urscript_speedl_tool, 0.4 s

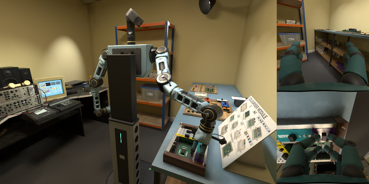R 274 480 568, -18 98 7, -51 -2 -86, 16, tips 18 -13 131, 19 19 131, -19 10 131, -19 -10 130. L -218 554 1367, 85 -10 52, 51 -4 -86, 112, tips 19 66 131, 19 -66 131, -19 -66 131, -19 66 131. Base. Camera 1401, -1 28 96, 100 2 0

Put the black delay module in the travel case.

speedl(in_tool([-0.009, -0.009, -0.040, -0.01, 0.00, -0.07]), a=5) # right
rq_move(215) # right
set_thumb([0.003, 0.001, 0.000]) # right
set_index([0.000, -0.014, -0.002]) # right
set_middle([0.000, 0.003, 0.000]) # right
set_ring([0.000, -0.003, 0.002]) # right
speedl(in_tool([0.000, 0.000, 0.000, 0.00, 0.00, 0.00]), a=5) # left
rq_move(0) # left
set_thumb([0.000, 0.000, 0.000]) # left
set_index([0.000, 0.000, 0.000]) # left
set_middle([0.000, 0.000, 0.000]) # left
set_ring([0.000, 0.000, 0.000]) # left
set_base([0.000, 0.000, 0.000])
